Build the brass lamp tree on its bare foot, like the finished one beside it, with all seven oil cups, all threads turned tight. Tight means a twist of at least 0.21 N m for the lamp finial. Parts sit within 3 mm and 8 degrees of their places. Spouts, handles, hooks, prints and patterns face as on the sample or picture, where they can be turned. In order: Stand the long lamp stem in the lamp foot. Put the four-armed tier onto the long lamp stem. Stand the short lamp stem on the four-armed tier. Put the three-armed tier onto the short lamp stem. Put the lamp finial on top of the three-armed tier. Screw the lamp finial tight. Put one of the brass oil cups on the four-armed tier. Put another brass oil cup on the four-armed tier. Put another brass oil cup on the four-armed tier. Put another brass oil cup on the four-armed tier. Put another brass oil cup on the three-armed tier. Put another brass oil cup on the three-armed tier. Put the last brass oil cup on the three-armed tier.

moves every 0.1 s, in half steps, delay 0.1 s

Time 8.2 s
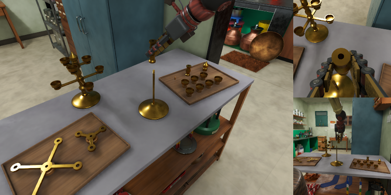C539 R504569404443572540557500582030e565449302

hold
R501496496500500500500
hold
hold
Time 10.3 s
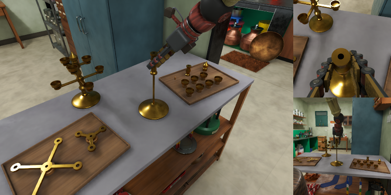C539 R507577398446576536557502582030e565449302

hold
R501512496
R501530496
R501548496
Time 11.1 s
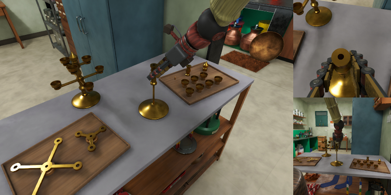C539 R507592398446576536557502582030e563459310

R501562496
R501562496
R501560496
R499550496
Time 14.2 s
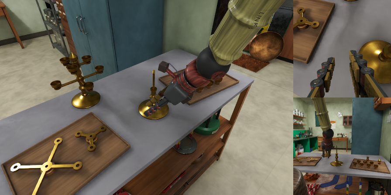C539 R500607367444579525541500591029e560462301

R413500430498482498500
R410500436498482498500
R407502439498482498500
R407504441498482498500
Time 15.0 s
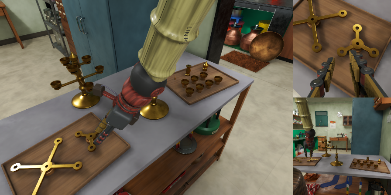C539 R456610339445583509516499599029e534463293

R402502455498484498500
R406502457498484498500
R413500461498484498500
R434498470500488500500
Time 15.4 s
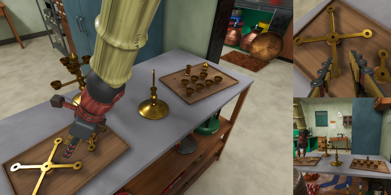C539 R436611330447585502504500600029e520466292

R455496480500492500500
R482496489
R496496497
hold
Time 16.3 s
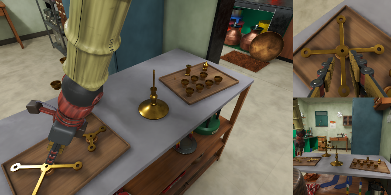C539 R429611327447585500500500600029e516467292

hold
hold
hold
R502512498
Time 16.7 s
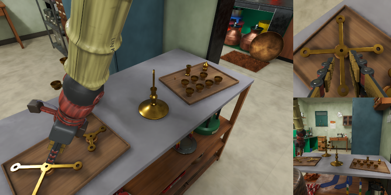C539 R429611328447585500500500600029e517467292

R498530498
R496548497
R494554497
R496548497e473544516
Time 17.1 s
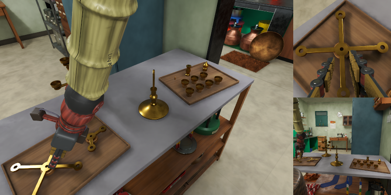C539 R428621327447585500500500600029e513475294

R498534500500500500470
R498514500
R502506498
hold
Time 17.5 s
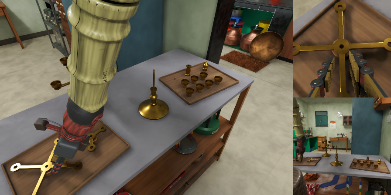C539 R427626327448585500500500600024e510478295

R504496499
hold
hold
hold
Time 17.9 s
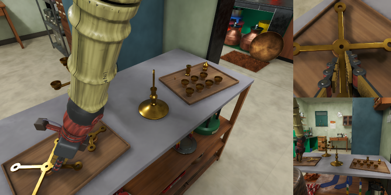C539 R427626327448585500500500600012e510478295

hold
R502480498
R508460499
R528440503502504502500
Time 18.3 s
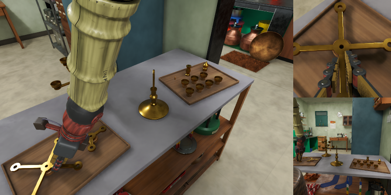C539 R427623327448585500500500600011e512475295

R554436503500512502500
R580440506500518502500
R596450510500522500500
R599456515500524500500
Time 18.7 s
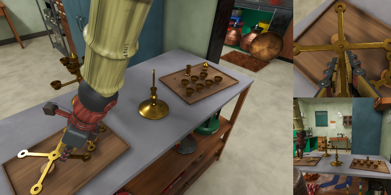C539 R442611329447585507512500599011e525464290

R598456523500526500500
R594454532500526500500
R592454540500524498500
R589454548498524498500
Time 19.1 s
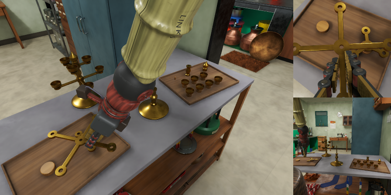C539 R462602335449585516530500595011e539455285

R586452553500524500500
R584452555500526500500
R584450555500526500500
R584452557500524500500
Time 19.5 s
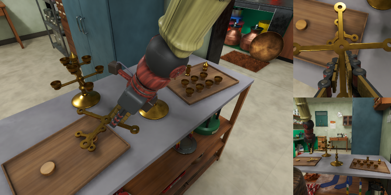C539 R480592346453585524547501588011e550447284

R581452561502524498500
R576452568502526498500
R571454573500526500500
R563454580500526500500
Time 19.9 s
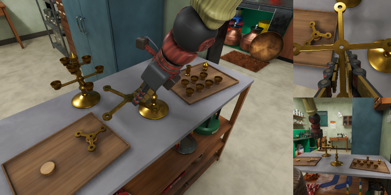C539 R496583360459585533562500578011e557439285

R558456585502526500500
R554462584502524500500
R551472578502522500500
R543488558502518498500
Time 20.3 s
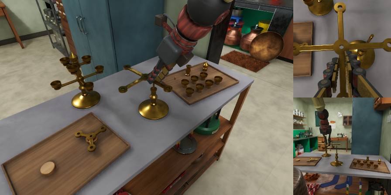C539 R508576377465585539575500566011e561436289

R530502536502514498500
R515502517
hold
hold
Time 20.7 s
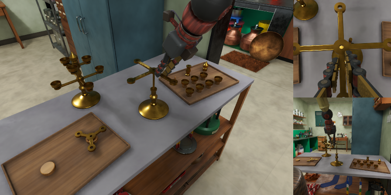C539 R512577383468585542579499562011e561437292

hold
hold
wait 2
R501496496
hold
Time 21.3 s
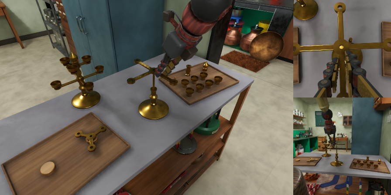C539 R512577383468585542579499562011e561437292

hold
R500496498
hold
R501498504
R503498517502500502500
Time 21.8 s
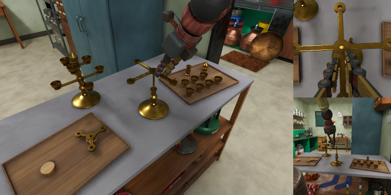C539 R511577383468585542579499562011e561437292

R503500527
R504500535
R503502529
R503504519
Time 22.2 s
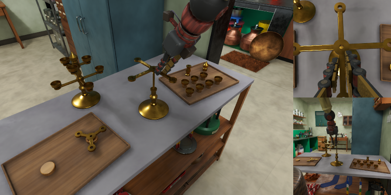C539 R512579390468585542579500562011e560440297

R503506507
R502508498
R501504496
R501502496
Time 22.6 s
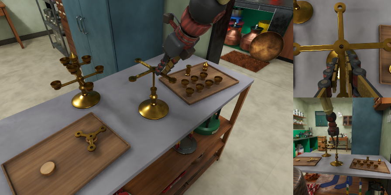C539 R512581391468585542579500562011e560441299

hold
hold
hold
R500502498
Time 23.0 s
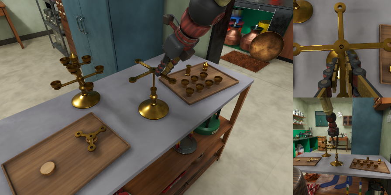C539 R512581391468585542579500562011e560442299

R501510496
R501514496
R500508498
hold
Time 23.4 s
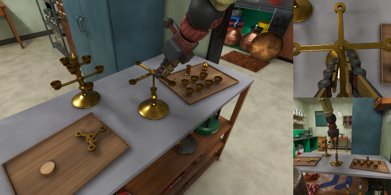C539 R512584391468585542579500562011e559443301

R500496498
hold
hold
R501512496
R501530496
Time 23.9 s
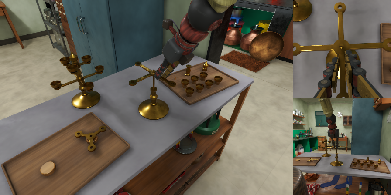C539 R512586391468585542579500562011e559444301

R500546498
R500554498
R503552496
R503540496
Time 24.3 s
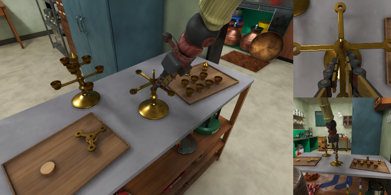C539 R512598391468585542579500562011e558454305

R501526496
R501516496
R500506498
hold
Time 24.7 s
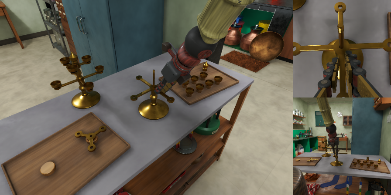C539 R512602391467585542579500562012e557458305

hold
R500500498498502500518
hold
R500500498500500500500
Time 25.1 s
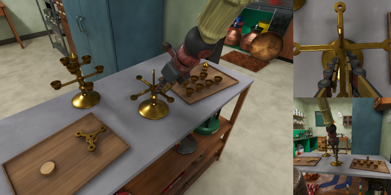C539 R512602391468585542579500561011e557458306

hold
hold
hold
hold
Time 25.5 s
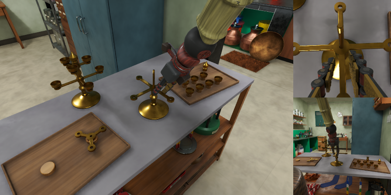C539 R512603391468585542579500561030e557458306

hold
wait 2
R505480493
R511462494500500500516
R524450512502500500500
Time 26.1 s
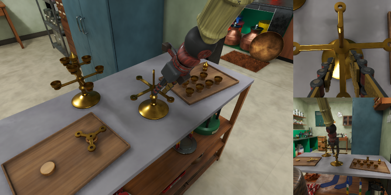C539 R513600391468585542579500561030e558455304

R541454535504498503500
R552470564503498505500
R557490581503498505500
R558500589505498505500
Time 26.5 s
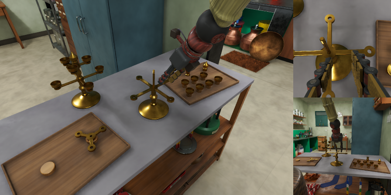C539 R520592398466583543579500562041e562451307

R558500589508498503500
R558500587508500503500
R556504585507500505500
R556512585507500505500
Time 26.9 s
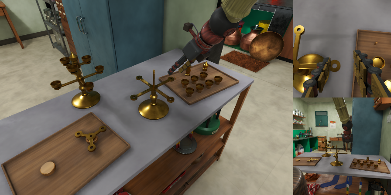C539 R532594418463581545578500563046e569457319

R556516587508498503500
R554520586508498503500
R552524584508500503500
R553528582507500505500
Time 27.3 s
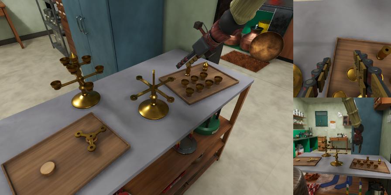C539 R545599440459577548576501565046e578472334

R553528582507500505500
R551528578508500503500
R545526571508500503500
R535520555508500503500
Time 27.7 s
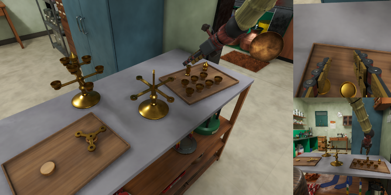C539 R556605455456575550576501565046e584483342

R522512536
R509500518
hold
R499494496502500500500
